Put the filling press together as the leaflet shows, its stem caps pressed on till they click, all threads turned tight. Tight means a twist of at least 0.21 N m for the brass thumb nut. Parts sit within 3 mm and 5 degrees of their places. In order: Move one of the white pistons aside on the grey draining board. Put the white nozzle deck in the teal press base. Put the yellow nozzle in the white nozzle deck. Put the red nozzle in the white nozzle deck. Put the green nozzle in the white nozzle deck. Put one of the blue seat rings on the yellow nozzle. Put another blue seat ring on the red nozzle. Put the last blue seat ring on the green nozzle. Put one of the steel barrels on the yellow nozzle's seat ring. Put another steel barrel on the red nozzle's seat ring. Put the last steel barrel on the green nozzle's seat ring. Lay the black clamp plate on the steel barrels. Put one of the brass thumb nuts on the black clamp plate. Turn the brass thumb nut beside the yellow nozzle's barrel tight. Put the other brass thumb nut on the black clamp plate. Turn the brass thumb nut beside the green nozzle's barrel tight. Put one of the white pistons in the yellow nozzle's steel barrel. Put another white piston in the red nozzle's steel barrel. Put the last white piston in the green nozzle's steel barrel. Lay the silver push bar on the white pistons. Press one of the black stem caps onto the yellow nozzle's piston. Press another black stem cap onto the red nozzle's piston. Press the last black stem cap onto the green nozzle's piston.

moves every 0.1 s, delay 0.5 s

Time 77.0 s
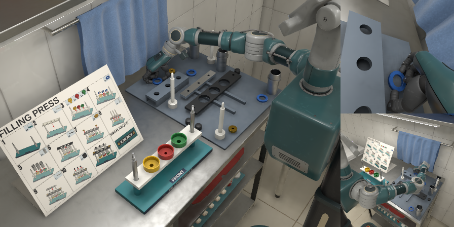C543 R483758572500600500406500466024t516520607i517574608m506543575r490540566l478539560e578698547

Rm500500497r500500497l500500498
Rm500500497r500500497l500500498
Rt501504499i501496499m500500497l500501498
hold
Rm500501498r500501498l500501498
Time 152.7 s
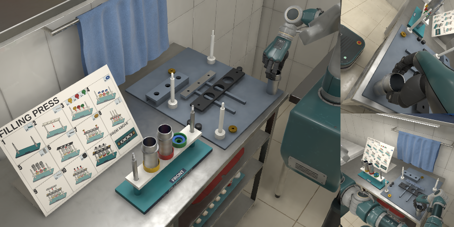C543 R599734555500600500435500424039t515519625i524573626m507574626r490540566l479539560e678674531

R497483497m500491498r500500497l500500498
R487479492t501517496i499491498l500500498
R476479486500501500500r500501497l500501498
R464481479500504500500t501520496i499490498m500490497l500501498
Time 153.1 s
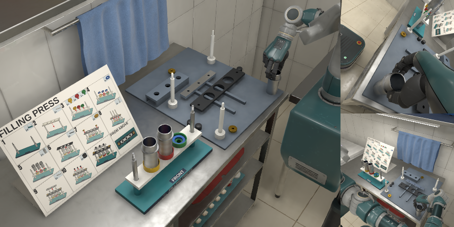C543 R599734555500600500435500424037t516521624i524573625m506573625r490540562l479540556e678674531

R457481475500506500500t501522495i499489498m500488496
R453482472500508500500t501523494i499488498r499501499l500501499
R453483472500509501500e479505515
R454484471500511501500m499488496r500501499e476503515
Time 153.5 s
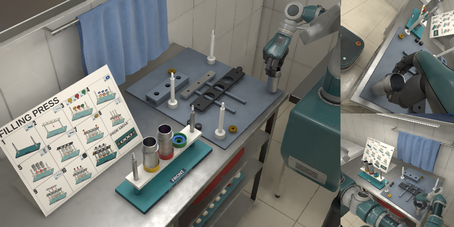C543 R597729554500600500435500424037t515520624i524572625m506573626r490540559l479540553e678675531

R455484469501511501500e475504514
R455484468500512500500e472505515
R456484467500513500500e466502515
R456485467500513501500
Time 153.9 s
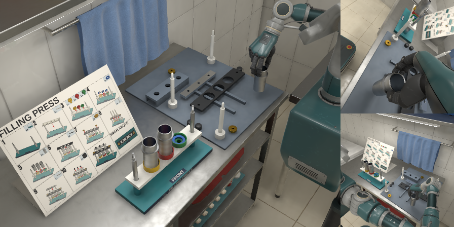C543 R581722544501600500430501429037t515520624i524572625m507573626r490541557l478541551e671678536

R456486466500513501500
R456486467500514501500
R455487467500514500500
R455488467501513500500
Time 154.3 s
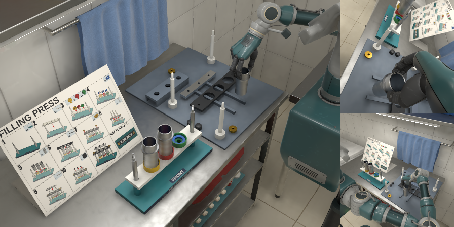C543 R560715530501600500418501443036t515521624i524572626m506573626r490542556l478542551e655680545

R455489467501513500500e445491504
R455489467500513501500
R456490466500513501500
R457492464501512501500
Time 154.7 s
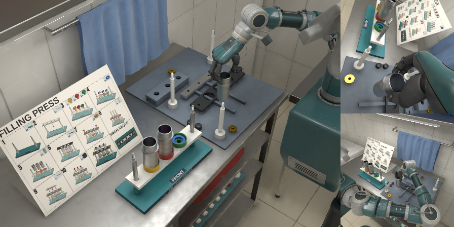C543 R541710516500600500408500460036t515521624i524571626m506573626r490542556l478542551e636680550

R459493462501511501500
R464495458500510501500e447488483
R471498454500509500500
R485503451501508500500
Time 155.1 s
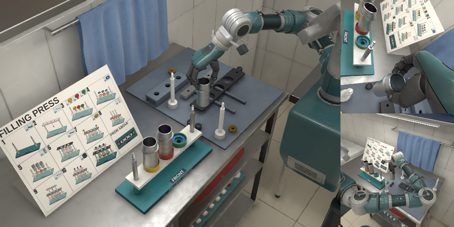C543 R522705503501600500403501478036t515521624i524571626m506573626r490542556l478542551e611677549

R497508452501506501500t503522494i498488497r499501500
R506509462500503501500
R509508475
R506505487
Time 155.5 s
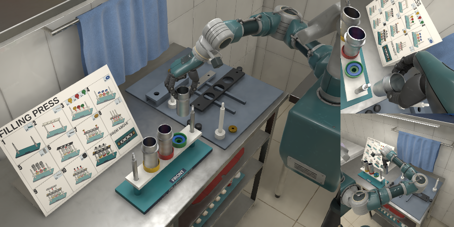C543 R506704486500600500400500493036t515521624i524571626m506573626r490542556l478542551e588672542

hold
hold
hold
R501500499
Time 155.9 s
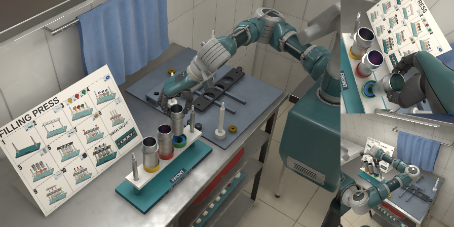C543 R505707469500600500400500500036t516521624i524571626m506572626r490543556l478542551e578672536

R501501499
R500502500500500501500
R499502500
R500503500500500501500
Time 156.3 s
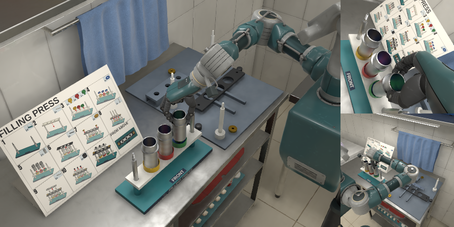C543 R506708467500600500400500500036t516521624i524571626m506572626r490543556l478542551e577673536

R500503499
R500503498t501522495
R500503498
R501503498
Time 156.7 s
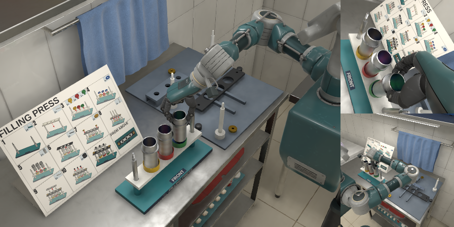C543 R506709468499600500400499500036t516521624i524571626m506572626r490543556l478542551e578674537

R501503499
R500502499
hold
R500499499
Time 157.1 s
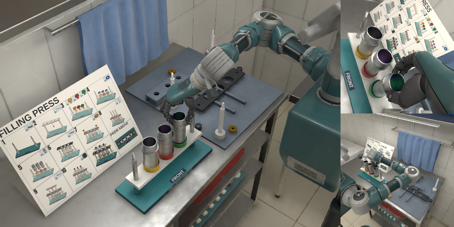C543 R506710468499600500400499500036t516521624i524571626m506572626r490543556l478542551e578675537

hold
hold
R500499498
hold
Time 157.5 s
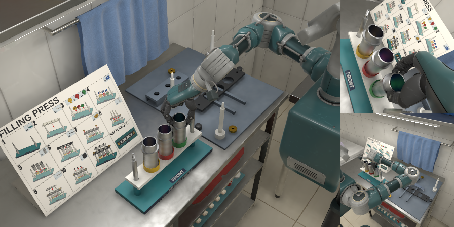C543 R506712468499600499400499500036t516520624i524571625m506572625r490543556l478542551e578675537

hold
Rt501522494i498489497m500489496
R500500498t500511498i499495499m500495498
Rt500499500i500501500m500500501
Rm500501500
R501500499t500499500i500502500m500502500
Rt500499500i500502500m500502499
Rt500497500i500503500m500503500
Rt500493500i500508500m500507500r500499504l500500502
Rt500495500i500507500l501498505
Rr501497504l501497504
Rr500499505l501498504
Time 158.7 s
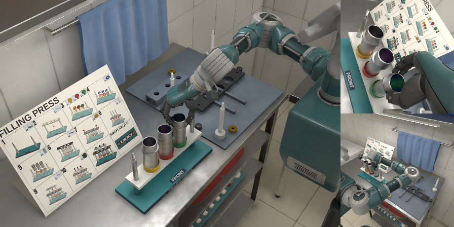C543 R506712468499600500400499500041t515518624i524573625m506574626r490543556l478542551e578675537

Rr500499505l500500503
Rr500501503l500500503
R500494498r500500502
R500485498
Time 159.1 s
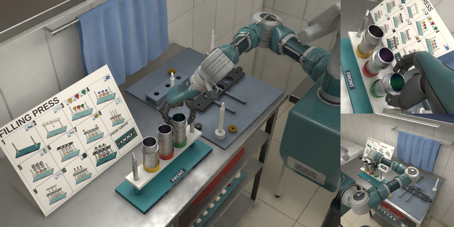C543 R506712468499600500400499500053t515513624i524580626m506580626r490542559l478541553e578675537

R502479504t500494500i500506500m500506500l500500501
R507480512t500492500i500508500m500508500
R514482525500502500500
R520484535500504500500
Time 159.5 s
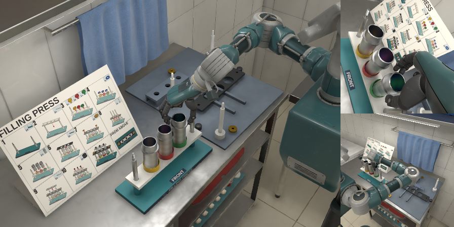C543 R506712468499600500400499500055t515512624i524581625m506582626r490541565l478539558e578675537

R522484542500506500500
R523484544500508499500
R523485545500509499500e544494514
R523487546500510500500
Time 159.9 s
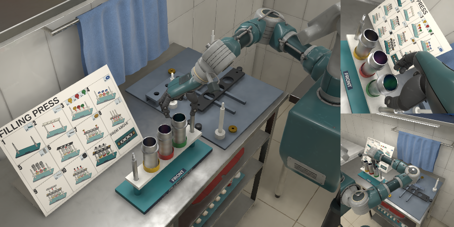C543 R507705470499600500400499500064t515507625i524586626m506587626r490540566l478539559e580672538

R524492547500511500500
R524499547500511499500
R523506546501511499500
R522513545501512499500
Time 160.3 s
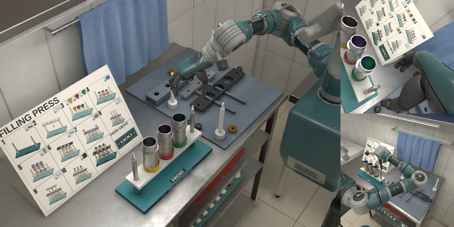C543 R517697490499600500401499510070t515504624i524589626m506590626r490540566l478539559e600670547

R522520543501512499500e540508500
R522526541500512499500
R521529540500512500500
R520531539501512500500
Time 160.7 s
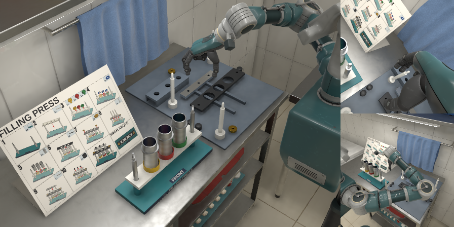C543 R526695508499600499403499523070t515504624i524589625m506590626r490540566l478539559e615671550

R520532537501511500500
R519533536501510500500
R519536535501510500500
R517539532501509500500
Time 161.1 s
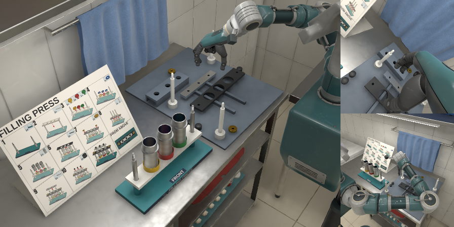C543 R534703527500600500408500540070t515504624i524589625m506590626r490540566l478539559e631674550

R514542525500508499500
R510545517500506499500
R505540509501504500500
R502531503
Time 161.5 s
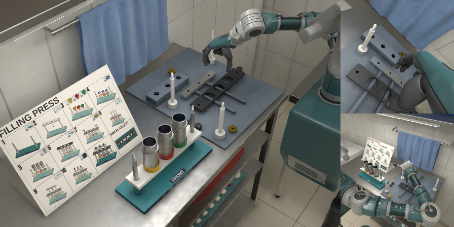C543 R542716544500600500416500554070t515504624i524589625m506590626r490540566l478539559e644680548

R501518499e500501500
R500508498e502499500
R500500499
hold
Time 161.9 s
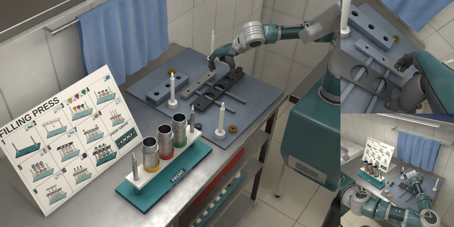C543 R548734555501600499423501563070t515504624i524589625m506590626r490540566l478539559e650684546

hold
R497501496502500498500
R493503493505500496500
R490507490508500493500
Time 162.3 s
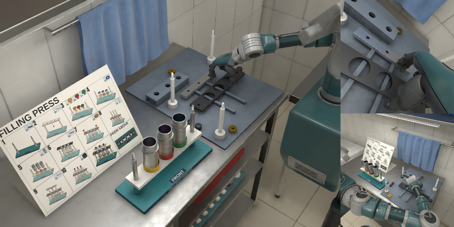C543 R548743556500600500424500565070t515504624i524589625m506590626r490540566l478539560e650686546

R489510489509500492500t500501500
R492512490507500494500t500505500i500495500m500495500
R496514494504500497500
R499511497t500505500m500495500
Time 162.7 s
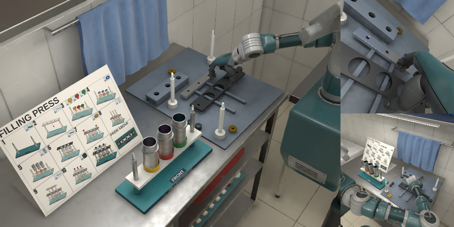C543 R548743556501600501424500565070t515504624i524589625m506590626r490540566l478539560e649686546

Rt500504500i500495500m500495500
R500500499t500504500i500495500m500495500
Rt500504500i500495500m500495500
Rt500499500i499500500m500499500
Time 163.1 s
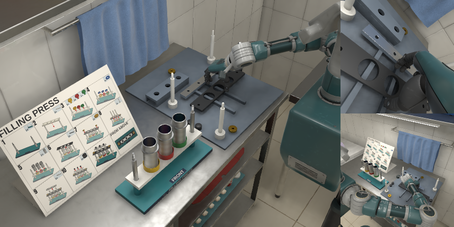C543 R544747553510599512424500565068t515506624i524588626m506589626r490540566l478539560e640690548

Rt501516498i499493499m500493498r500500499l501500499
Rt502531494i499485498m500486496r500500497l501500497
Rt503541489i498480496m500481494
Rr500500497l501500497
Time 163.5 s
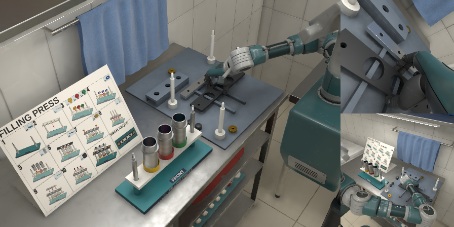C543 R544750553511599513424500565056t515510624i524582626m506582626r490540566l478539560e639691548

Rt503540489i498478496m499479494r500500497l501500498
Rl500500498
R500492499t503540488r500500497l500500498
R500480498
R497465497t503541488r500501497l500501498
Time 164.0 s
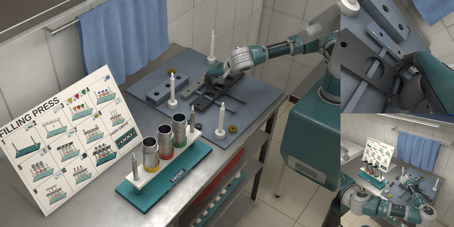C543 R544750553511599513424500565052t516513624i524580625m506580625r490540563l479539557e639691548

R495453496e495483503
R488447493e488480505
R482446489t502541488r500501499l500501499
R474451483
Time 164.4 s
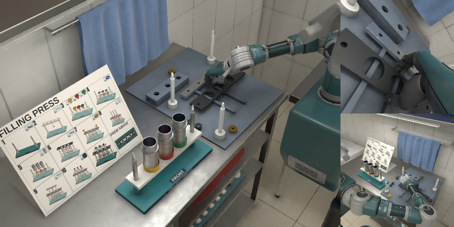C543 R544747553511599513424500565052t516513624i523579625m506580625r490540559l479539554e639690548

R468456480
R462462476r499501499l500501499
R459468472500501500500
R458474468e445487494
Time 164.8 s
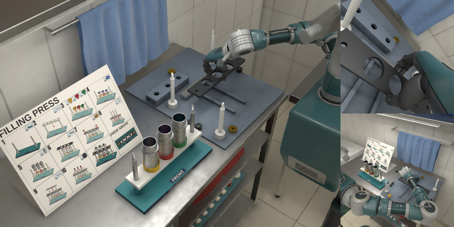C543 R540727550511599513424500564052t516513624i523579625m505580625r490541557l478541552e634683550

R458478466e447486490
R459482463e447488486
R460486460501500500500e449491483
R462489457e450490479
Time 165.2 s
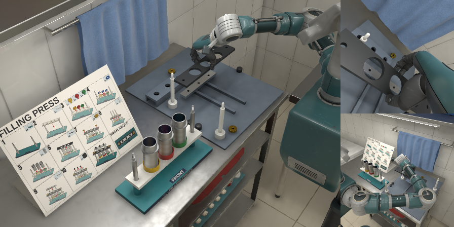C543 R527712542511599513424500565052t515513624i523579625m506580625r490542556l478542551e620679550

R464490454
R466492452
R467493451
R470494450e462484469
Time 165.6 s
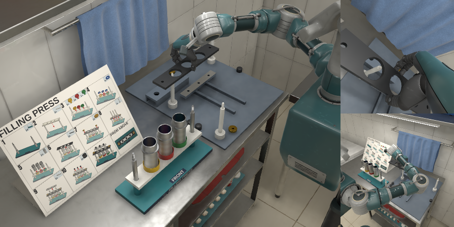C543 R510704528511599513424500565052t515513624i523579625m506580625r490542556l478542551e598673546

R474495448500500501500e467471467
R480494447e471471466
R486494445e473475464
R494495443500500501500e478476465
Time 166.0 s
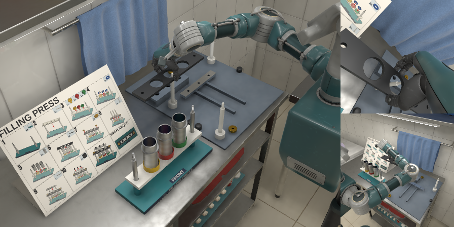C543 R495701509512598513424500565052t515513624i523579625m506580625r490542556l478542551e577670536

R503496442e484471466
R513498445e489469468
R520501449e491479473
R520507460e491494481
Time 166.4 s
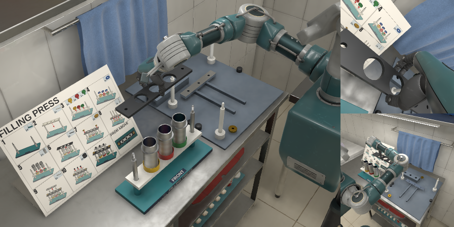C543 R485699484512598513424500565052t515513624i523579625m505580625r490542556l478542551e560658518

R515513474e492505489
R508511487e495505494
R504505495
hold
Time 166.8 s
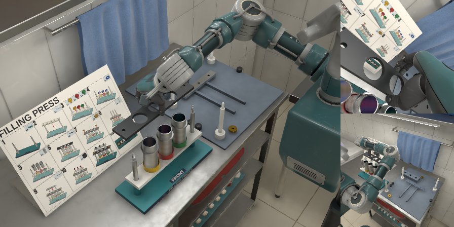C543 R489698461511598514424499565052t515513624i523579625m505580625r490542556l478542551e554647505

hold
hold
hold
R501500499
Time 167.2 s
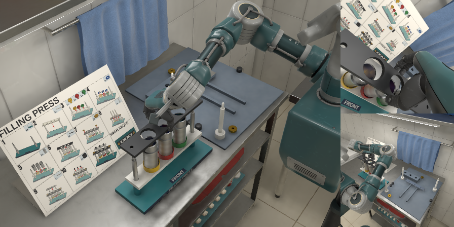C543 R493703454511598513424500565052t515513624i523579625m506580625r490542556l478542551e552648502

R501501499500501500500
R501503499
R501504499
R501504499
R502504499
R502504499
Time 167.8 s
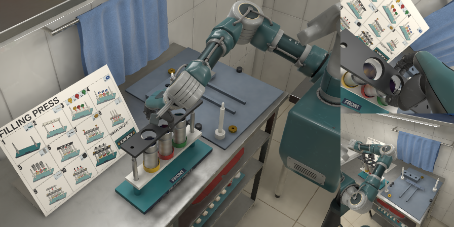C543 R494703454511598513425500566052t515513624i523579625m506580625r490542556l478542551e552648501

R501504500
R501504500
R501505499
R501505499
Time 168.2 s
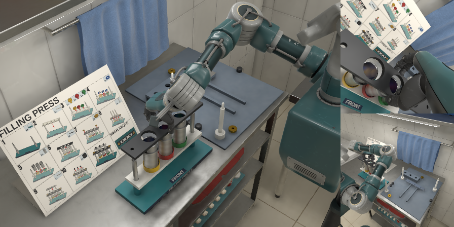C543 R494705454511598513425500566052t515513624i523579625m506580625r490542556l478542551e552649501

R501505499
R501504499
R500504500
R500504500
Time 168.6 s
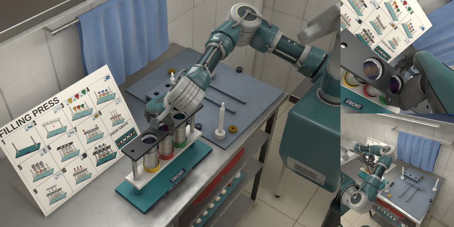C543 R494707454511598513425500566052t515513624i523579625m506580625r490542556l478542551e552650502

R501505500
R501505499
R501505499
R501504499
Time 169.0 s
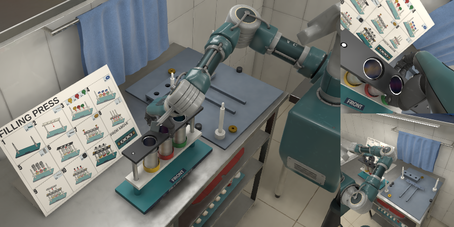C543 R494709454511598513425500566052t515513624i523579625m506580625r490542556l478542551e551652502

R501504499
R501504499
hold
hold
